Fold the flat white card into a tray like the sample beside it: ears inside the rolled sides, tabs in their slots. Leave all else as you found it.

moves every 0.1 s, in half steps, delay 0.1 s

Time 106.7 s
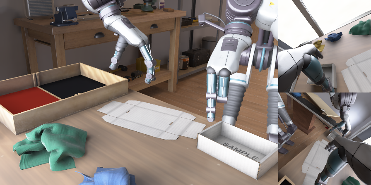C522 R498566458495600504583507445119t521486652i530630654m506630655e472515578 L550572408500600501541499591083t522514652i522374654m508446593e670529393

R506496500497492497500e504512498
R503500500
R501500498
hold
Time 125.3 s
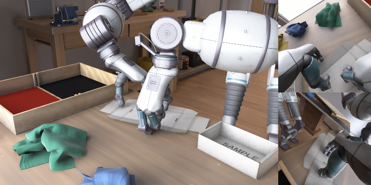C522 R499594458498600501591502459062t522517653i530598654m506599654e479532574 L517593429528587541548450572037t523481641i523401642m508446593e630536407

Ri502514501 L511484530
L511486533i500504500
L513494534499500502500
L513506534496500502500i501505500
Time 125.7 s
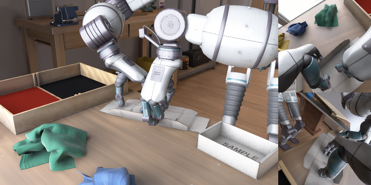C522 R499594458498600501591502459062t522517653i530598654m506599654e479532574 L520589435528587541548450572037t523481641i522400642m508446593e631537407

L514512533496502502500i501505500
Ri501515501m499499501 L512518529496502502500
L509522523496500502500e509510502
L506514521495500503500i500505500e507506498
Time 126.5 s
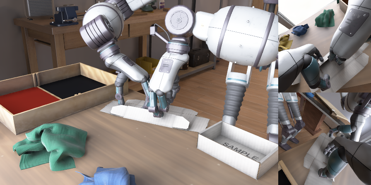C522 R499594458497600501591503459063t522517653i529600655m505599655e479531574 L524589445520593531552463577036t523481641i523403643m508446593e635539407

R496496502502500504500m501500500 L514496530480502512500
R488492490i500503500 L516498534476502516500i500502500
R477492478i499490500m501501500 L518500534473500519500i500499500e507504501
R478498479i498487499 L512508532473500519500i499496500e500504503
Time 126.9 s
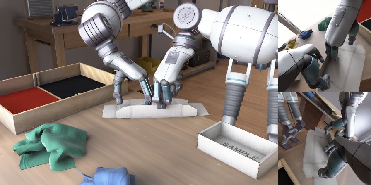C522 R497593458497600501591504459069t522516653i531614655m506599655e478530574 L526588450513598518555478581033t523480641i524408642m508446593e636540407

R488502490i499488499 L505518528474500518500i500495500e495508509
L495528530474500518500i500497500e487514518
L490538531473500516500i500498500e481518523
L492536525480500512500e483516520
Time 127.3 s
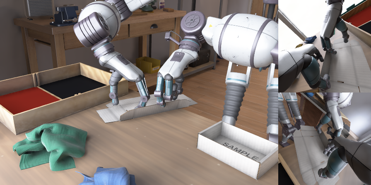C522 R494592455496600502591505459063t522516653i530600655m506599655e478531571 L526592456497600496556505583036t523481640i523404642m508446593e636542409

L495518512492500506500
hold
L501504498500500500500
hold
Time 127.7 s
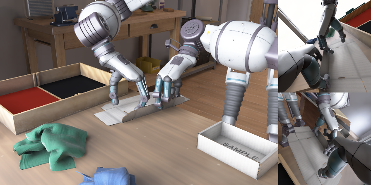C522 R494592455496600502591505459063t522516653i530599655m506599655e478531571 L525595457493599489555513582036t523481641i523403642m508446593e633544411

hold
hold
hold
R500504500 L503500503
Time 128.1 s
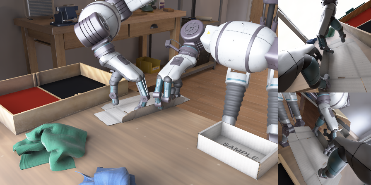C522 R494593455496600502591505459063t522516653i530599655m506599655e478532571 L525595458493599489555513582036t523480641i523403642m508446593e633544411

L505498504
hold
hold
hold
R499484502t500499500 L501484498
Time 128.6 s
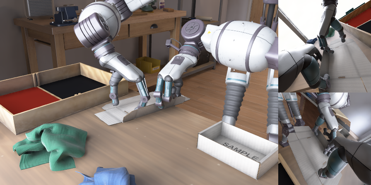C522 R494593455496600502591504459063t522516653i530599655m506599655e478532571 L526595458493599489555513582036t523481641i523403642m508446593e634544411

R499464504t500504500i500497500m500498500 L503466497
R497456503t500501500i500499500 L505458494e499482486
R497464503m500499500 L508464491e503480484
R499474502t500506499i500495499m500497499 L509470487e507484485
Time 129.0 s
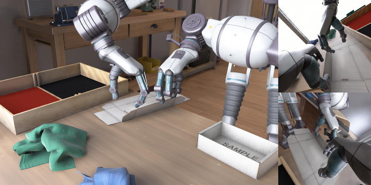C522 R494587455496600502591505459059t522518653i530598655m506598655e476529572 L526589457493599489555513582036t523481641i523403642m508446593e633542410

R502480501500502500500t500501500i500498500m500498500 L509474484500502500500e511486483
R503490500498510499500i499500500m500499500 L511480481500512500500e525480474
R504496498498516499500t500506500i500496500m500497500 L512482476500522500500e538470464
R511502496498522499500t500501500i500499500m500499500 L514486468500526500500e549462458
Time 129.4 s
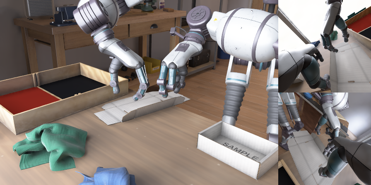C522 R494582456496600501590504457056t522520653i530596654m506596655e475526573 L528583454492599489558513580036t523481641i523403642m508446593e636538406

R520504496498524499500t500504500i500496500m500495500 L514488459500530500500
R526502494498524499500t500503500i500498500m500498500 L513490451501530498500
R531502492498522499500t500511498i500493499m500496499 L512488442503530500500
R536502491498522499500t500501500i500498500m500498500 L515490434502530501500e577448456
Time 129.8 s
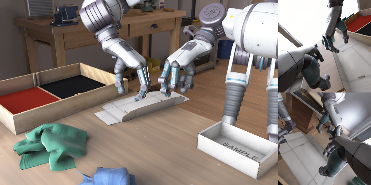C522 R498582455497600501581503442048t522524653i530592654m506592654e476526577 L531581446491599490574513566036t523481641i523403642m508446593e648529396

R540502490498524499500t499502500i500496500m500495500 L515492426502530501500e578442458
R546504489498524499500t500501500i500499500m500499500 L515492418502530501500e578442464
R549506486497524497500t501511498i500493499m500497499 L514492412502530501500e578442470
R551508486497522497500t500500501i500499500m500498500 L517494406502530501500e575438474
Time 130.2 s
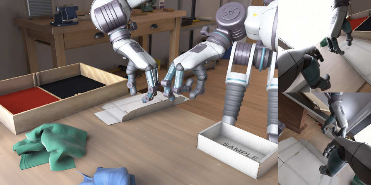C522 R505583453498600501572502430040t521528653i530588654m506589654e478528579 L534579433489599493585513551036t523481641i523403642m508446593e663518388

R551508486498520499500t500498501m500500501 L516496401503530500500e568434476
R533504492498514499500t500506499i500495499m500497499 L517500394503530500500e558430478
R513502498t499500500i500501500m500499500 L517500396502528501500e544430482
Rt500503500i500499500 L510498433502518501500e525452490
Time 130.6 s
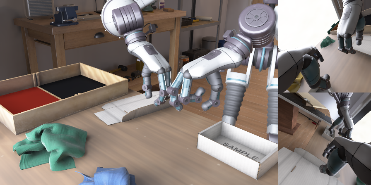C522 R516584450499600500559501419034t522532653i530585654m506587654e481533580 L538578411488599496595513528036t523481641i523403642m508446593e677504383

Rt500508499i500496500m500497500 L504500474
Rt500498501i500502501m500501501
Rt500495501i500502501m500500501 L500500500
hold
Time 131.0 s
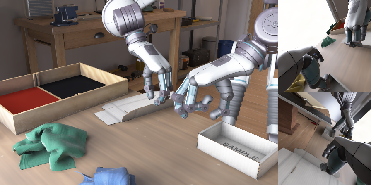C522 R516584450500600500559500419025t522538652i530582654m506585654e482533580 L539578402487599498597513521036t523481641i523403642m508446593e681498382

hold
Rt500499500 L500500500
hold
hold
R500514500508500506500t500501500i500498500m500498500
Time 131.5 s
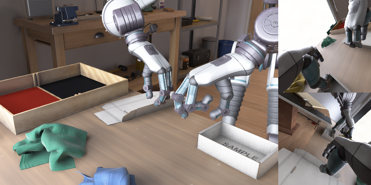C522 R516584450500600500559500419034t522531653i530585655m506586655e482533580 L539577402487599498597513521036t523481641i523403642m508446593e681498381

R502528501514502512500t500502500m500497500
R503530500518502513500t500503499m500498499
R500526500517502511500t500507499i500496499m500498499
R500518500511502509500t500502500i500497500m500496500
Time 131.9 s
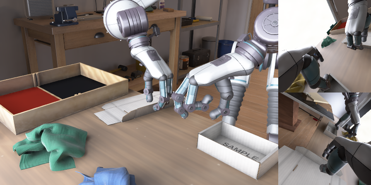C522 R516589450493599508558511419031t522533653i530584655m506583655e481535575 L539577402487599498597513521036t523481641i523403642m508446593e680498381

R502514501506500505500i500499500m499500500
R500510503t500502500i500497500m500498500
R499508502t500501500i500498500m500498500
Rt500499500i500499500m500499500
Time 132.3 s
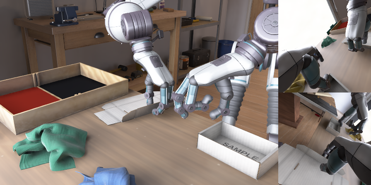C522 R516592451489598514557518420026t522535653i530581655m506582654e482537572 L539577402487599498597513521036t523481641i523403642m508446593e680498382

Rt500504499i500498499m500499499
Rt499500500i500499500m500499500
Rt500503500i500496500m500496500
Rt500502501
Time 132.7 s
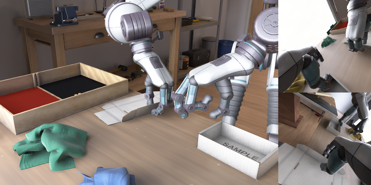C522 R516593451489598514557518420021t522538652i530578654m506580654e482537572 L539577402487599498597513521036t523481641i523403642m508446593e680498382

Rt500503500i500496500m500496500
Rt500504500i500496500m500496500
Rt500504500i500496500m500496500
Rt500504500i500496500m500495500
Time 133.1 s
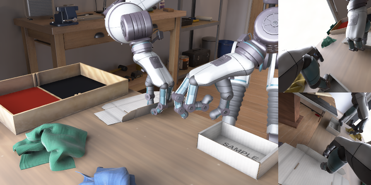C522 R516593451489598514557518420014t522540653i530574654m506575654e482537572 L539577402487599498597513521036t523481641i523403642m508446593e681498382

Rt500504500i500496500m500495500
Rt500504500i500496500m500495500
Rt500504500i500495500m500495500
Rt500504500i500495500m500495500
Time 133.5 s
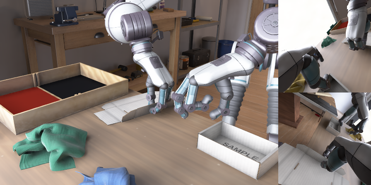C522 R516593451489598514557518420003t522545653i530569655m506569654e482537572 L539577402487599498597513521036t523481641i523403642m508446593e681498382

Rt500502500
Rt500504499i500498499m500500499
Rt501509497i500496498m500499499
Rt501512496i500494497m500498498
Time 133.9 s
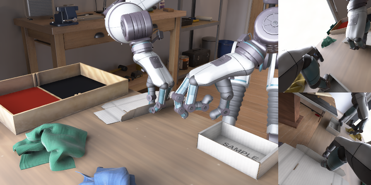C522 R516592451489598514557518420000t522546654i530566655m506566655e482537572 L539577402487599498597513521036t523481641i523403642m508446593e681498382

hold
Rt501511496i500492497m500495498
hold
hold
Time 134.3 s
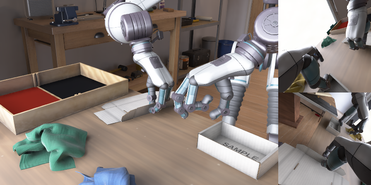C522 R516593451489598514557518420000t522548653i530566654m506567654e482537572 L539577402487599498597513521036t523481641i523403642m508446593e680498382

R507500480500510500500
R512498458500518500500
R514498449500522500500
R509498452500522500500 L500500497
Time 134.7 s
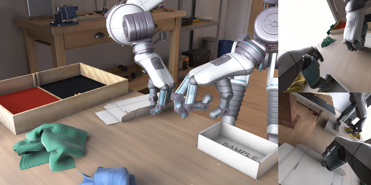C522 R517593448490598514553518417000t522548653i530566654m505566654e483541569 L539577402487599498597513521036t523481641i523403642m508446593e680498382

R501498459499522502500
R494498464499522502500
R489500467499528502500
R483500467498532499500
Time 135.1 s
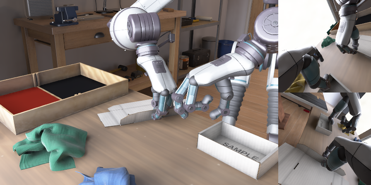C522 R518592438492598516539518410000t522548653i530566654m505566654e487548561 L539577402487599498597513521036t523481641i523403642m508446593e680498381

R478500468498534499500
R472500468499534502500
R469500471499534502500
R468498473499534502500
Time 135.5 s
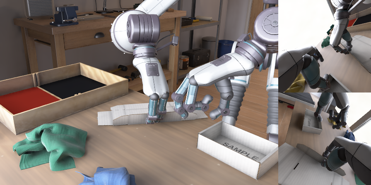C522 R513592431497598517514518402000t522548653i530566654m505566654e490553556 L539577402487599498597513521036t523481641i523403642m508446593e680498381

R465498476499534502500
R463500479499536502500
R459500483499536502500
R459498483499534502500
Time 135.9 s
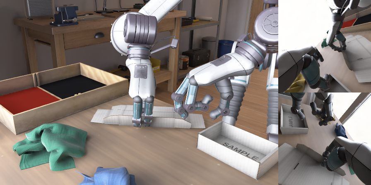C522 R506592425502598517488517402000t522548653i530566654m505566654e493557552 L539577402487599498597513521036t523481641i523403642m508446593e680498381

R458498485499534502500
R458500485499534502500
R459500483500532500500
R459500481502530501500
